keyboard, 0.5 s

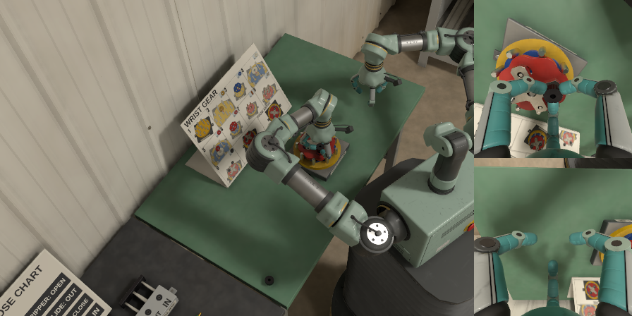R 299 1551 1283, 0 100 0, -89 0 -45, 56, tips 0 -35 137, 31 18 137, -31 18 137. L 113 1590 1094, -2 100 -2, 39 -1 -92, 21, tips 0 18 131, 16 -9 131, -16 -9 131. Base. Camera 1676, -9 82 56, 99 11 0

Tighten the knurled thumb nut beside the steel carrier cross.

R> x1 L> e2 x15
